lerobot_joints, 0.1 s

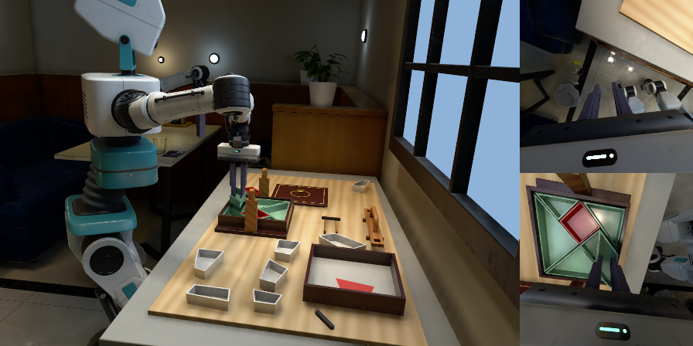R joints 116 56 -123 127 -85 73 12, 357 -235 81, 0 0 -100, -81 59 0, 18. L joints 85 62 -68 113 -85 107 49, 407 294 183, 1 0 -100, -5 -100 0, 28. Torso joints 353. Base. Camera -151 -1390 519, 43 86 -27, 90 -44 4
{"right_j1.pos": 115.5, "right_j2.pos": 56.1, "right_j3.pos": -123.0, "right_j4.pos": 127.0, "right_j5.pos": -85.4, "right_j6.pos": 72.7, "right_j7.pos": 12.2, "right_grip.pos": 14, "left_j1.pos": 85.0, "left_j2.pos": 61.8, "left_j3.pos": -67.6, "left_j4.pos": 113.2, "left_j5.pos": -85.3, "left_j6.pos": 107.2, "left_j7.pos": 48.8, "left_grip.pos": 22, "t1.pos": 352.6, "forward.pos": 0.0, "left.pos": 0.0, "turn_left.pos": 0.0}

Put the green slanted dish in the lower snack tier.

{"right_j1.pos": 114.4, "right_j2.pos": 56.0, "right_j3.pos": -123.4, "right_j4.pos": 126.9, "right_j5.pos": -86.6, "right_j6.pos": 71.9, "right_j7.pos": 12.4, "right_grip.pos": 22, "left_j1.pos": 85.0, "left_j2.pos": 61.7, "left_j3.pos": -67.6, "left_j4.pos": 113.2, "left_j5.pos": -85.3, "left_j6.pos": 107.2, "left_j7.pos": 48.8, "left_grip.pos": 22, "t1.pos": 352.7, "forward.pos": 0.0, "left.pos": 0.0, "turn_left.pos": 0.0}
